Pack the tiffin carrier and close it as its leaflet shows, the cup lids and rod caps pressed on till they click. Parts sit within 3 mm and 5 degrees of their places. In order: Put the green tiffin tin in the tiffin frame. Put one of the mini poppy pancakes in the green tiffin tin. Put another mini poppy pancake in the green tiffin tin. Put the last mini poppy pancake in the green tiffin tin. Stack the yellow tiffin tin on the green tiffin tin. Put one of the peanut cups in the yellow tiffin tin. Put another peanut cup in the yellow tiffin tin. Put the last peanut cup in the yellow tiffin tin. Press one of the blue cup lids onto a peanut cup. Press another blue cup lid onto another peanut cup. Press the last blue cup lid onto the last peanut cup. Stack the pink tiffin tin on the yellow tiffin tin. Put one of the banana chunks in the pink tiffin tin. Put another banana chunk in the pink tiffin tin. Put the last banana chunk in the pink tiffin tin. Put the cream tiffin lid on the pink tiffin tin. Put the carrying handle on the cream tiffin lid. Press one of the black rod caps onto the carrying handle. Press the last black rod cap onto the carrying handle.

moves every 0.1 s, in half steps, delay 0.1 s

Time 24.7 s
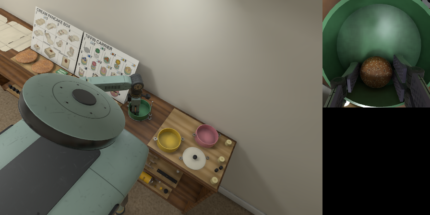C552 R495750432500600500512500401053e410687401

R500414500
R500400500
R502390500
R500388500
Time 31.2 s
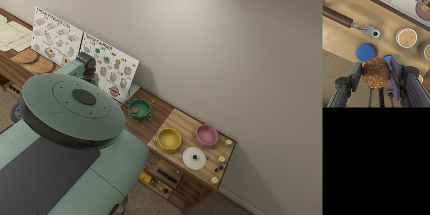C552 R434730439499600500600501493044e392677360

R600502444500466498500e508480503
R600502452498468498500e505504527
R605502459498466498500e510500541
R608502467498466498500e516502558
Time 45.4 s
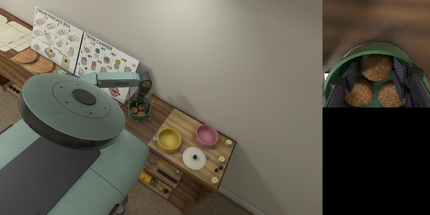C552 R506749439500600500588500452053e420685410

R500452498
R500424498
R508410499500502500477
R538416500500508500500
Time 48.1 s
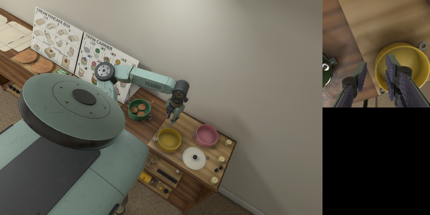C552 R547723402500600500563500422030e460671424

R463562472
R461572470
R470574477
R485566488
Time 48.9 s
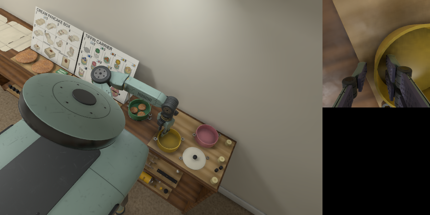C552 R538746395500600500563500422030e453680425

R500500500
R500500500500500500470
hold
hold
hold
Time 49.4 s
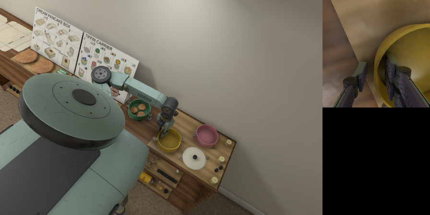C552 R538747395500600500563500422026e453680425

hold
hold
hold
hold
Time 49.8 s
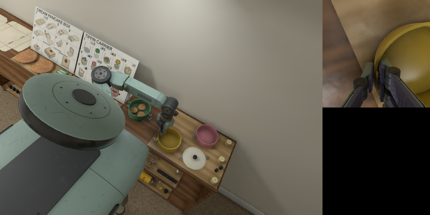C552 R538747395500600500563500422007e453680425

hold
hold
hold
hold
R500472500
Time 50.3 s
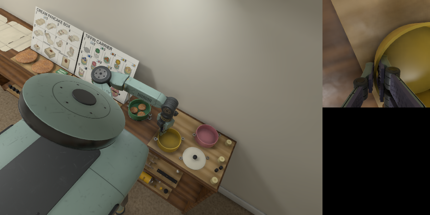C552 R538747395500600500563500422006e453680425

R500440500
R498410502500502498500e493472487
R495396508
R486392521498506500500
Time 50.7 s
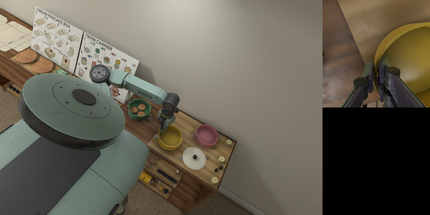C552 R538736396500600501563500422006e452676424

R476400534498512502500
R467414551500518502500
R457422564500520500500
R450428571500522500500
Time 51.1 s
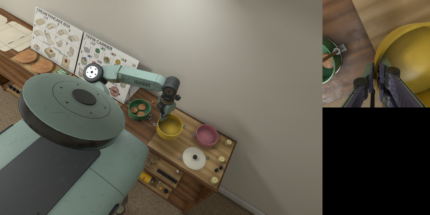C552 R533715402500600500556500417006e447672420

R448434575500524500500e456488475
R448436577500526502500e462482474
R448438577502524502500e467476472
R448442579502526500500e471476473
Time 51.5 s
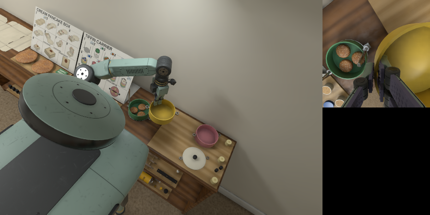C552 R523701417500600500541500409006e438670416

R445450581500526500500e474486479
R441462586500528500500e476484477
R441478588500528500500e478490482
R446502579502526500500e478492482
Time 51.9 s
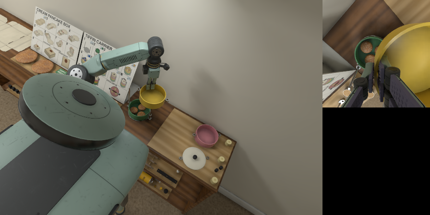C552 R512691434500600500523500403006e433667411

R457528562502520500500e477506488
R472548541502514502500e480518496
R485556525
R495560512500504500500
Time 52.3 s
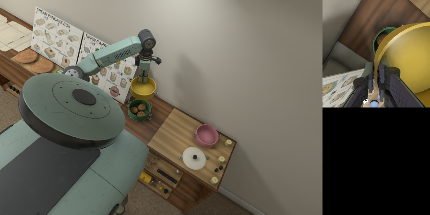C552 R502695447500600500508500400006e428668409

R497558506
R498552502
R498540500
R500522498
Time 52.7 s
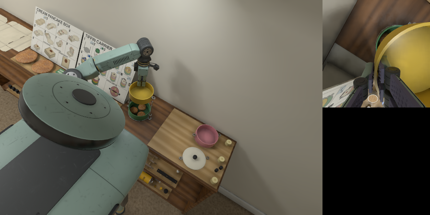C552 R501707449500600501506501400006e425674410

hold
R500500500
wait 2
R500500500498500500500
R500502500496502500500
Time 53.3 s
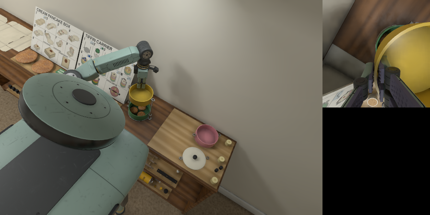C552 R501710449500600501506501400006e424676410

R500502500496504500500e500496498
R500504500e501486494
R500506500498502500500e499482492
R500508500e497486492
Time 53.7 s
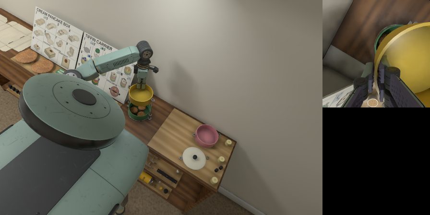C552 R501711449500600499504499400006e424675409

R500510500
R500510498
hold
R500500500
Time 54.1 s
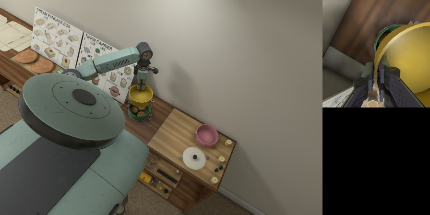C552 R501713449500600499504499400006e424673408

hold
hold
R500522500
R500546500
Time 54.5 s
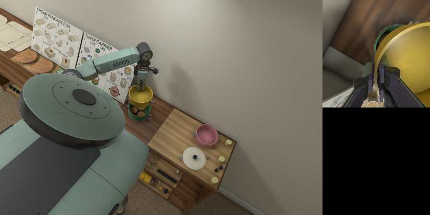C552 R502713449500600499504499400006e424673408

R500564500
R500568500
R500564500
R500558498
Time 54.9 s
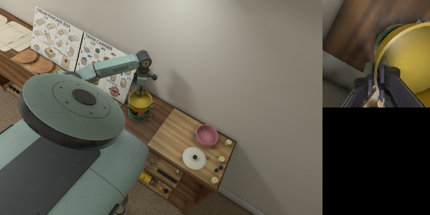C552 R502727449500600499504499400006e422679409

R500544498
R498530500
R500514500
R500506500500500500518
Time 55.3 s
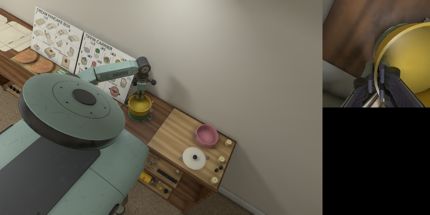C552 R501735449500600499504499400006e421684410

hold
hold
hold
hold
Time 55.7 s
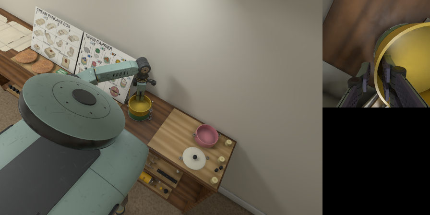C552 R502735448500600499504499400023e421684410

hold
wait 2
R500472500
R494446497500500500528
R465440488
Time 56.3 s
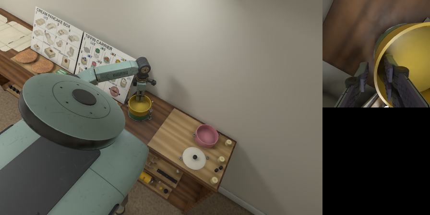C552 R501734448500600498504498400024e421683410

R432460479500502500500
R408486472
R397508469500502500500
R395520469500502500500e429506414
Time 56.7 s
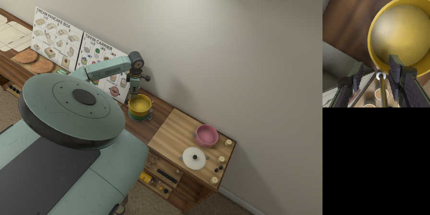C552 R490725445500600499503499400045e412681401

R392522473e436492405
R395522485500504502500e446504416
R397524501e457524433
R405526524500504500500e471528455
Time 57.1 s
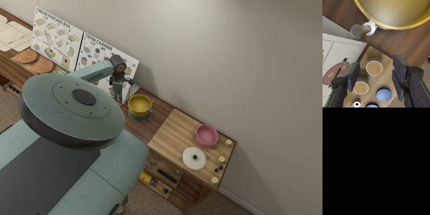C552 R468729439500600500501500400052e399682383

R425524542e488524485
R449520547500502502500
R472514539
R490506523
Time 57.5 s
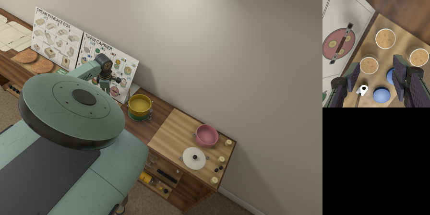C552 R451734446501600499499499400052e395687377

hold
hold
hold
hold
